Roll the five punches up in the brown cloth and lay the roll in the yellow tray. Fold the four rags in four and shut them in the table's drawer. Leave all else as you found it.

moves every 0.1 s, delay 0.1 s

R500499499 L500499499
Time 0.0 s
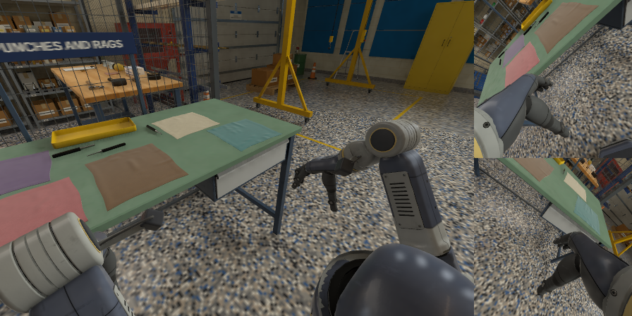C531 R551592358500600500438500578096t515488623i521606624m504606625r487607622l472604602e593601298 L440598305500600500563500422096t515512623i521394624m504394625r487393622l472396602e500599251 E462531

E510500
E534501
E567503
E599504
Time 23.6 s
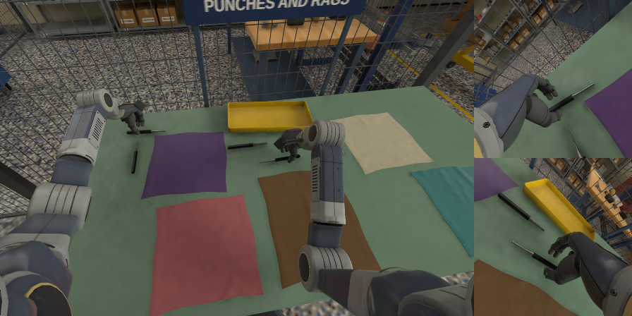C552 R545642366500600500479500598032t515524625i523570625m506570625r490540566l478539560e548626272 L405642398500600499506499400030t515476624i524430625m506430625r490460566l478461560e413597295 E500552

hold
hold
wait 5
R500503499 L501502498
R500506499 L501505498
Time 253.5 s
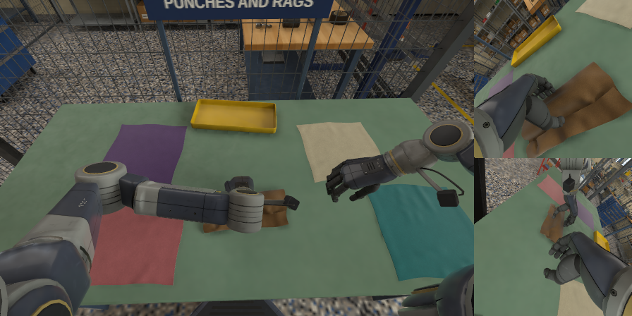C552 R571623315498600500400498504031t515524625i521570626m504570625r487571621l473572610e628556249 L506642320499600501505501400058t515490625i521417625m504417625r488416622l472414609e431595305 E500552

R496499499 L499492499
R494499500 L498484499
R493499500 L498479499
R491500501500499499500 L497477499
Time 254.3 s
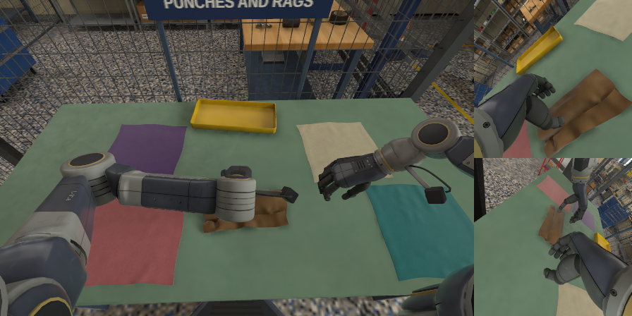C552 R565623316498600500400498503031t515524625i521570626m504570625r487571621l473572610e627556253 L503629320499600501491501400058t515490625i521417625m504417625r488416622l472414609e424589307 E500552

R487500501 L488496499500517500500e468490491
R487500502500499500500 L488496498500518499500e467490488
R487500502500498500500 L488495499500518499500e468488487
R488500502 L488496498500517500500e469487487
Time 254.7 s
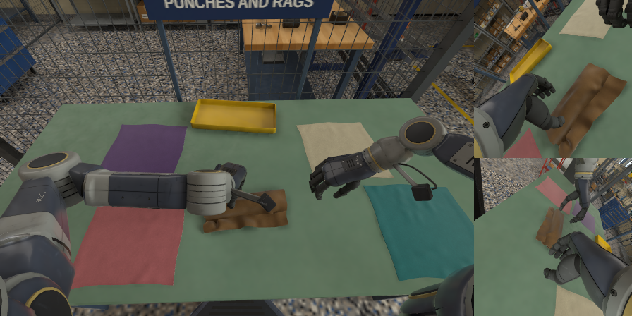C552 R560623317498600499400498501031t515524625i521570626m504570625r487571621l473572610e627556258 L499627320500600502465502406058t515490625i521417625m504417625r488416622l472414609e411584302 E500552

R488500501501499500500 L488496498500517500500
R488500501 L488496499500517500500
R488501501500499500500e498500512 L488496499500517500500
R488501501e497499513 L488496498500518500500
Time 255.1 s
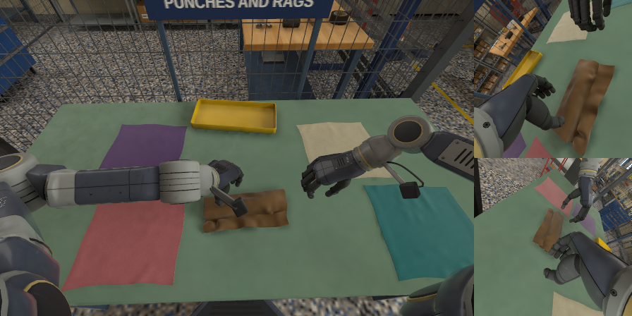C552 R555624318498600500400498499031t515524625i521570626m504570625r487571621l473572610e626557262 L494626320500600502442501419058t515490625i521417625m504417625r488416622l472414609e399578296 E500552

R488501502500499500500e497500512 L488498498500518499500
R487501501e497501512 L488499499499517499500
R488502501500499500500e497501512 L488500499499517500500
R488502501 L488501499500517500500
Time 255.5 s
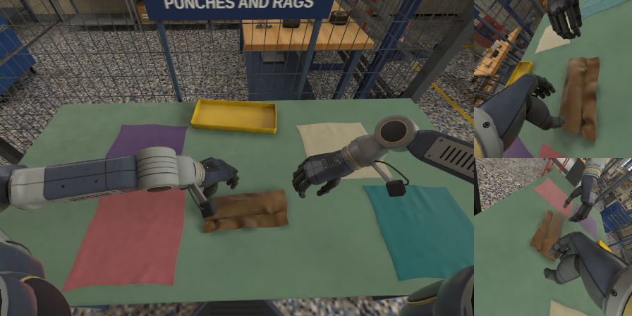C552 R549625320499600499400499498031t515524625i521570626m504570625r487571621l473572610e625557267 L488626319501600501420501440058t515490625i521417625m504417625r488416622l472414609e390570289 E500552

R488501501501499500500 L487502500500518500500
R488501501 L487502500500518500500
R488502501500499500500 L487501499500517500500
R489502501500499500500 L488501499500517500500
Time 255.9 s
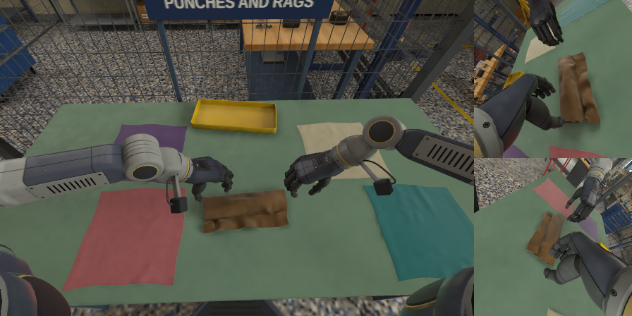C552 R544626320499600500400499497031t515524625i521570626m504570625r487571621l473572610e623557271 L483626319501600500409501460058t515490625i521417625m504417625r488416622l472414609e386564284 E500552

R489502501500499500500 L489502499500517500500
R489502501e495499511 L489501499500516500500e497503495
R490501501500499500500 L490501499500514500500
R492501501 L492501499500513500500
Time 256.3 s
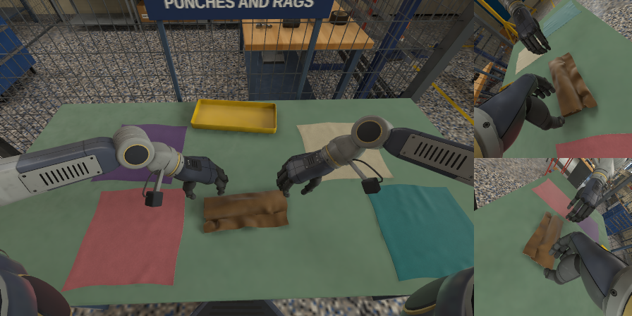C552 R540627321499600499400499495031t515524625i521570626m504570625r487571621l473572610e621557275 L479627319501600500402501482058t515490625i521417625m504417625r488416622l472414609e384565281 E500552

R493501500 L493501498500511500500
R495501500 L494500499500508500500
R497500499 L497500499500504500500
hold
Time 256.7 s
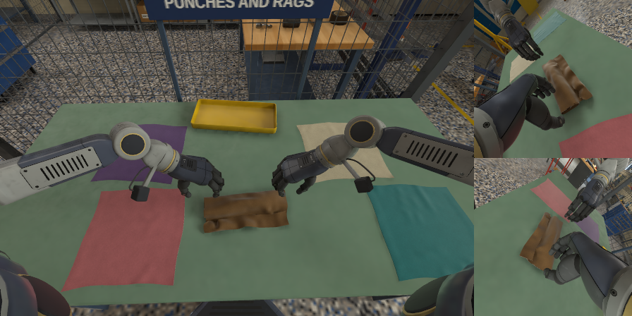C552 R538627322499600499400499495031t515524625i521570626m504570625r487571621l473572610e620558277 L476627319501600500400501494058t515490625i521417625m504417625r488416622l472414609e384568280 E500552

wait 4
L500500499
hold
hold
R498502499500499500500t500501500i500499500m500499500r500499500l500499500 L502502498t500496500i500504500m500504500r500504500l500504500
R496504499 L503504498t500489500i500512500m500512500r500512500l500511500
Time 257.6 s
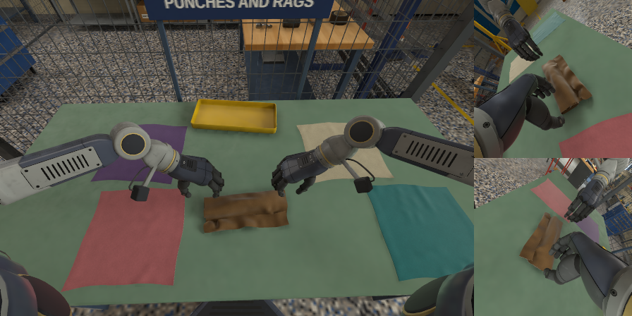C552 R538627322499600499400499495031t515524625i521570626m504570625r487571621l473572610e620558278 L477627319501600500400501494057t515490625i521417625m504417625r488416622l472415609e384568281 E500552

R495506500500499501500 L504506497t500489500i500512500l500511500
R494508500 L505508497501499499500t500489500i500511500m500511500r500511500l500511500
R494508500501499501500 L506509496t500497500m500504500l500504500
R493508499 L506509496500499499500t500497500m500503500l500503500e503502504
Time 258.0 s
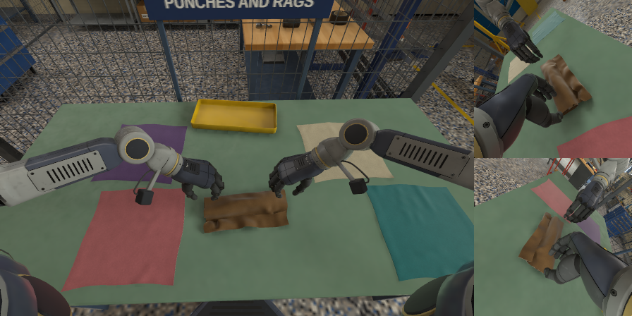C552 R535631322497600500400497493030t515524625i521569626m504569625r487570621l473571610e619561279 L479631318502600501400502493031t515477625i521432625m504431625r488431622l472429609e385570281 E500552

R493509499500499500500e495503508 L506509496t500498499i500502499m499500500e503501505
R493509500500499500500 L505508497500499500500t501489497i500506498m500503499e503505503
R494509500500499501500 L505509497500498500500t500497499i500502500m500501500e503507502
R495509499 L504510497t500491498i500504499m500502499e502505502
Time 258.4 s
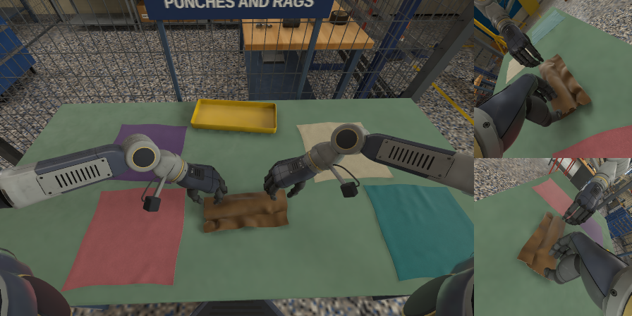C552 R532634322497600500400497492029t515524625i521569626m504569625r487570621l473571610e617563282 L481635317502600500400502492022t516471623i521436624m504433625r488432622l472430609e386572283 E500552

R497510499500499500500 L502510498t501487496i500506498m500503499e502506501
R498510499 L501510499t500502501i500499501m500500501e501506500
R499508499 L500508499t499508503i500494502e501505500
R500506499 L500506499m500498501e501504500
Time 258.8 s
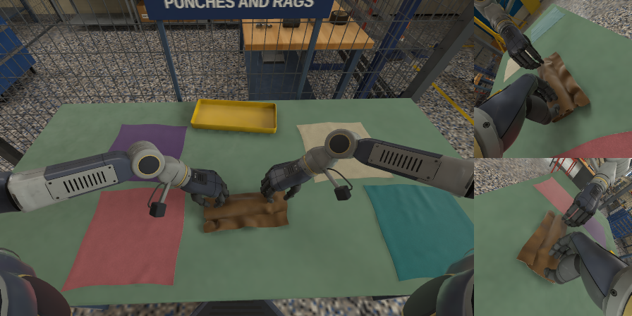C552 R531639322497600499401497491029t515524625i521569626m504569625r487570621l473571610e616566283 L482639317503600500400503491015t516466622i521438624m504434625r488432622l472430609e387574283 E500552

R500503499 L500503499e501501501
R500501499 Lt500502500
hold
hold
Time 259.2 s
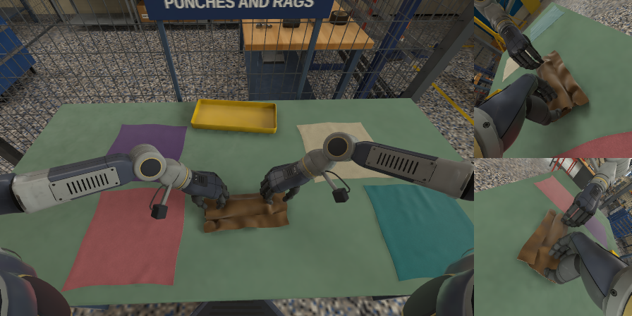C552 R531640322497600499400497491029t515524625i521569626m504569625r487570621l473571610e616566283 L482640317503600500400503491026t515474624i521433625m504433625r488432622l472430609e387574283 E500552

Li500498500
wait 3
R500501499 L500502499
R500503499 L500504499i501499500
R500505499 L500506499
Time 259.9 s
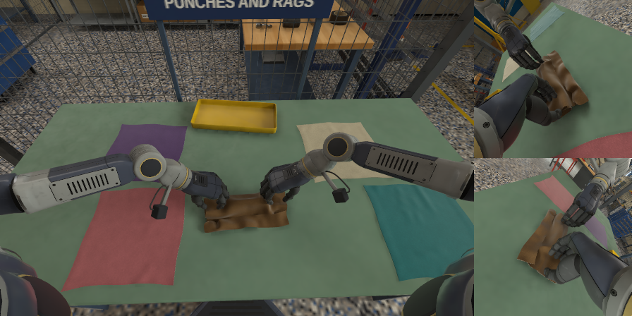C552 R531641322497600499400497491029t515524625i521568625m504569625r487570621l473571610e616567284 L482641317503600500400503491026t515474624i521433625m504433625r488432622l472430609e387574283 E500552

R500506499 L500507499
R500507499 L499509499500500500500i500498501
R500508499i499502500 L498511500i500497502
R499507500 L499508500m500499501
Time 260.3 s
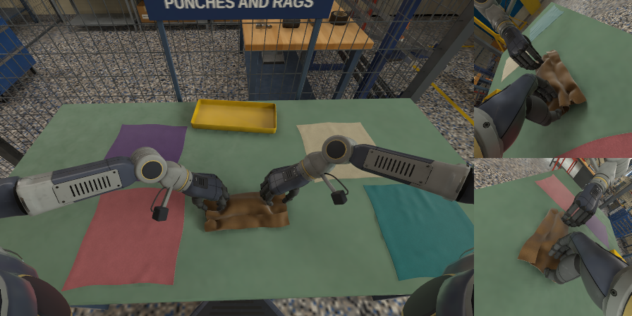C552 R531644322496600499401496491029t515524625i521568625m504569625r488569621l473571610e616569284 L482644317504600500400504491025t515474624i521433625m504434625r488432622l472430609e388576282 E500552

R500505500i500502500 L499506499
Lm500498501
Rr500501501
R500504500 Lm500497501r499500499
